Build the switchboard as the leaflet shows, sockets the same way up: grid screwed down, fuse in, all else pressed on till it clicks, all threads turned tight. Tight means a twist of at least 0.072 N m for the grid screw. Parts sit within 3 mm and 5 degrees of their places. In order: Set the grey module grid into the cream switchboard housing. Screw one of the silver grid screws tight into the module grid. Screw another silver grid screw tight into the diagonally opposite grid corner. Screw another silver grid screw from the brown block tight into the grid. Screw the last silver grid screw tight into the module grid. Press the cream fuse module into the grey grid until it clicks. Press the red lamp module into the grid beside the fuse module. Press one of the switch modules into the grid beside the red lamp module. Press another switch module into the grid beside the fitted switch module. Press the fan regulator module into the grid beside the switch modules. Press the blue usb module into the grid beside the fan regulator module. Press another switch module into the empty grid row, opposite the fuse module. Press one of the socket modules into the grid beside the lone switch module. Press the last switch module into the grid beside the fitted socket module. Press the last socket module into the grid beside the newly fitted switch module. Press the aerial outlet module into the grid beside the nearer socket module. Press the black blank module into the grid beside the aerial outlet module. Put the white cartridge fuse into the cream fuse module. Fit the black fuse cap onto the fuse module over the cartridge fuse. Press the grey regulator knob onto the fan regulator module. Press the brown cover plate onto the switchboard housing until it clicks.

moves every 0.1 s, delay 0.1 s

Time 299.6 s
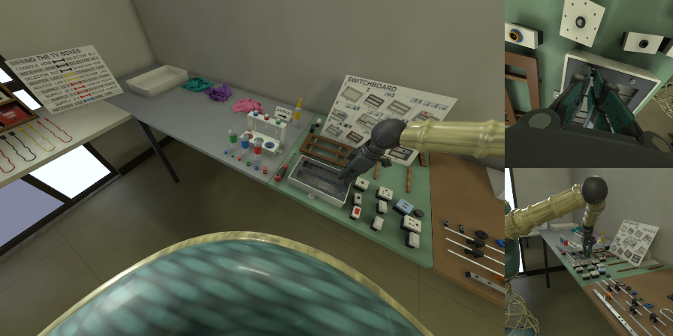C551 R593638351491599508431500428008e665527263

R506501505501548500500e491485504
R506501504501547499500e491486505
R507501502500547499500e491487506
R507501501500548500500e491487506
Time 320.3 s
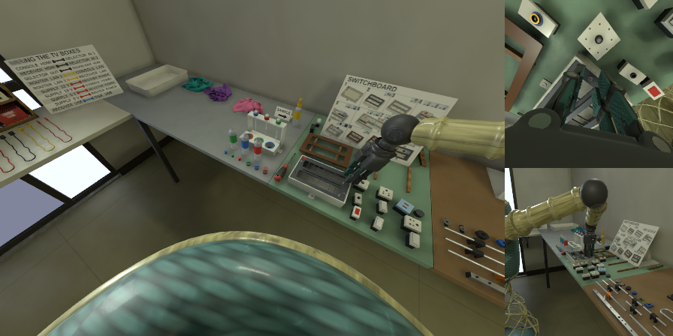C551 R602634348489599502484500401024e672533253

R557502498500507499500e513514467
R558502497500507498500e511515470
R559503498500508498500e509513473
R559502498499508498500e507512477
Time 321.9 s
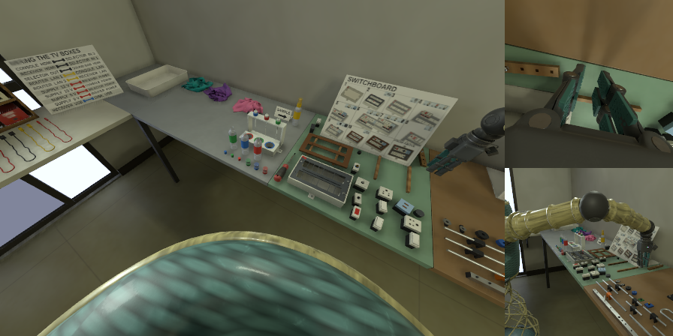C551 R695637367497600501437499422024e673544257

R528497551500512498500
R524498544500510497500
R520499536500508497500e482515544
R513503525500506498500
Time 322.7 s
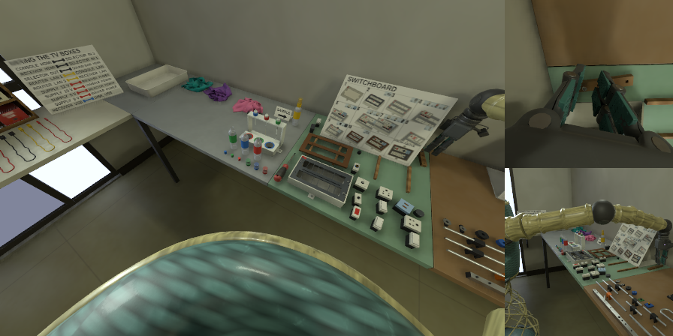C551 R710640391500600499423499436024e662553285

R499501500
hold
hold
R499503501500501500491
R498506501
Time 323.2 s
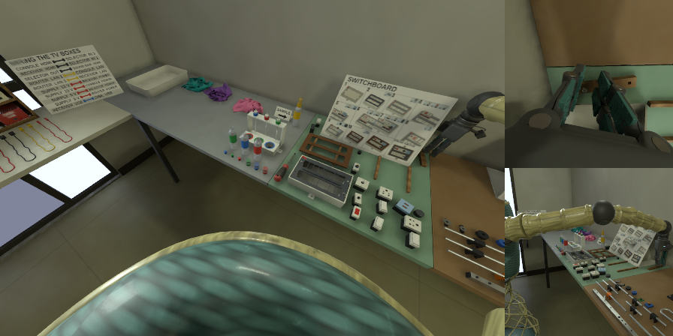C551 R710641391500600500423500436023e663553285

R498508501
R499507501
R499503501500500499500
hold
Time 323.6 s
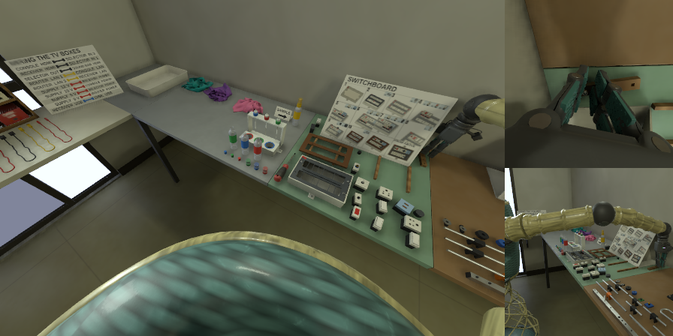C551 R710644392500600500422500437015e662555286

hold
hold
R500500500500500500485
hold
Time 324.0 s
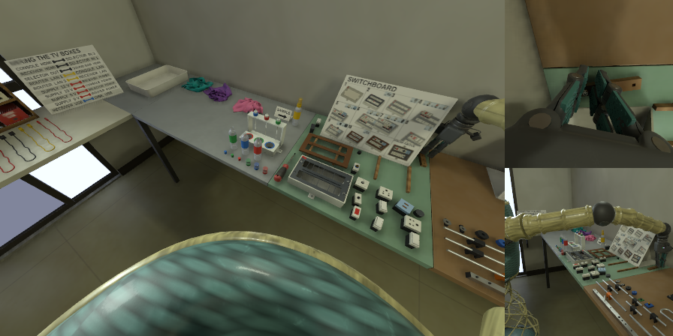C551 R710644392501600500422500437014e662554286

R499499500
hold
hold
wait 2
R499493500
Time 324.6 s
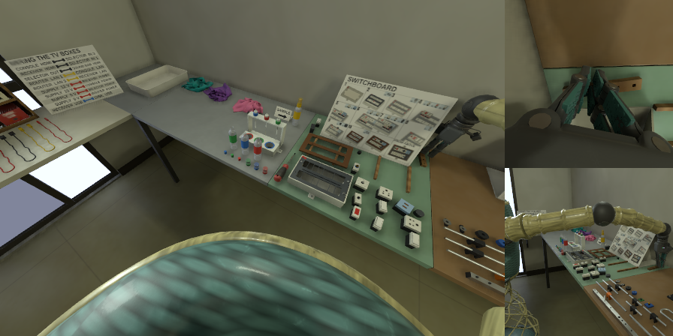C551 R710644392501600500422500437008e662554286

R499486499
R497476497
R494469493500499500500e505484486
R488468482500498500500
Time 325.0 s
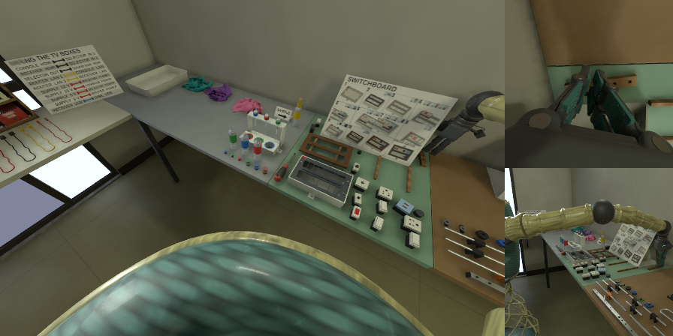C551 R709637391501600500422501437008e663549283

R480474469500497500500
R473485458500496501500
R467494451499495501500e519485442
R465499448499495501500e518492440
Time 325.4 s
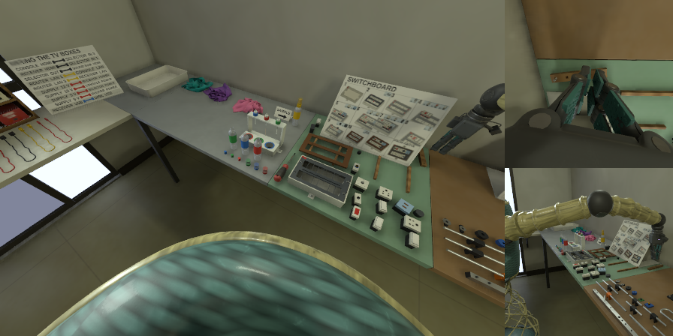C551 R700629377501600501426502433008e671539261

R465500447499495501500e516498442
R461500450499495501500
R456500456499495501500
R449500467499495501500
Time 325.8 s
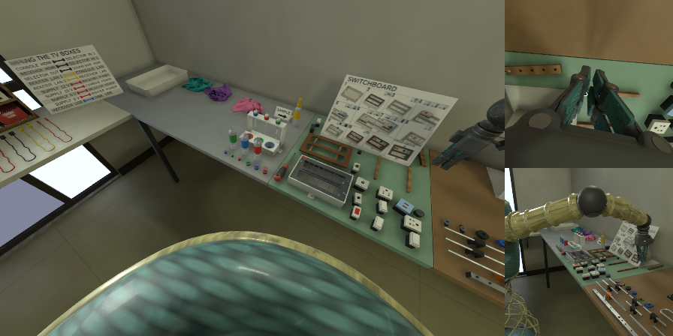C551 R684628356502600501431502428008e676538237

R443500478498496501500e502499483
R439500490498497501500e499496498
R438500500499497501500e496491511
R437500505e493486519
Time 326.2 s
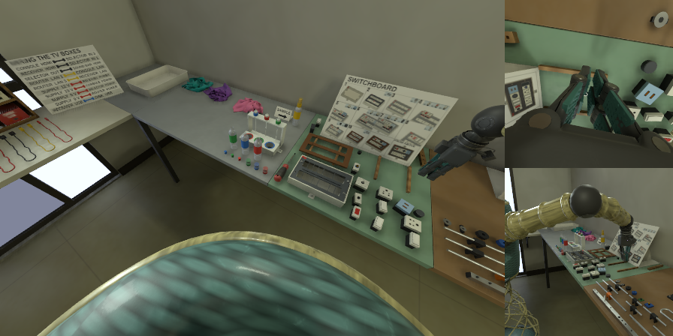C551 R660628348501600500435501424008e676536235

R436500506500498501500e492486523
R436500506500498501500e490486527
R436500507500497501500e488485531
R436500507e486484534
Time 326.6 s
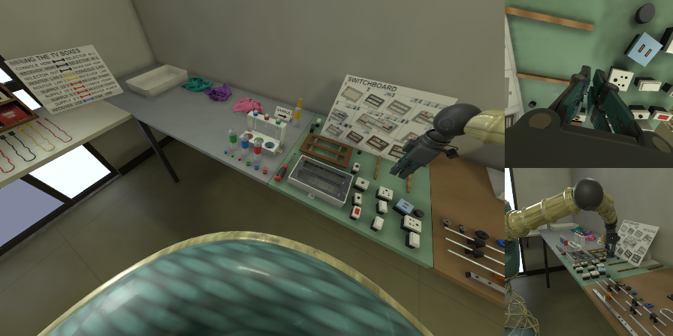C551 R634628350501600500437501422008e671529246

R436501507499498501500e484484536
R436501507500498501500e482485538
R437501506500498501500e480485538
R437500506500497501500e477485540
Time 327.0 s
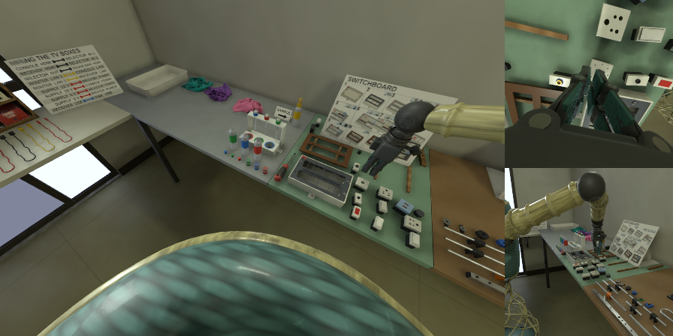C551 R607629353501600500440501420008e664522262

R436500506e475487541
R436500506500498501500e472488542
R437501506500498501500e468488543
R436501507500498501500e467490543
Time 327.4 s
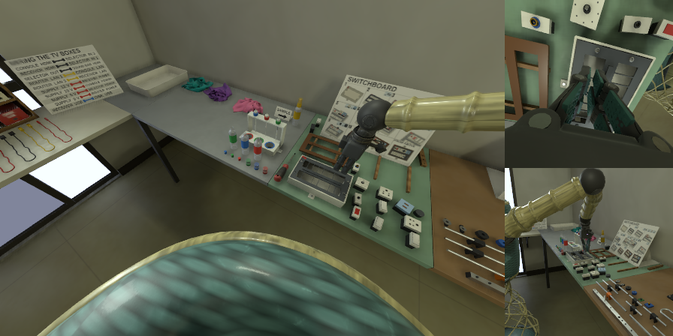C551 R580628356501600500443501418008e651516280

R437501506500498501500e465492542
R444501505500498501500e467493537
R454502504500498501500e472496530
R469508503
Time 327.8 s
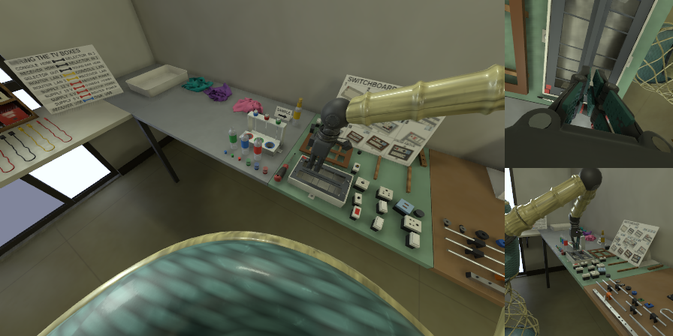C551 R556629358501600500445501416008e637512296

R483515502
R493516501
R498513500
R499507500
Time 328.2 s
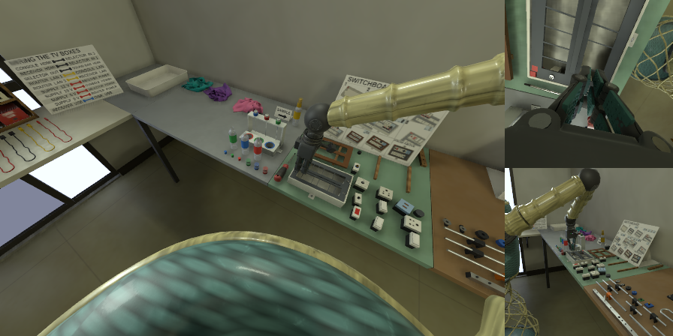C551 R549634359501600500446500416008e633514301

hold
hold
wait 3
R500500501
hold
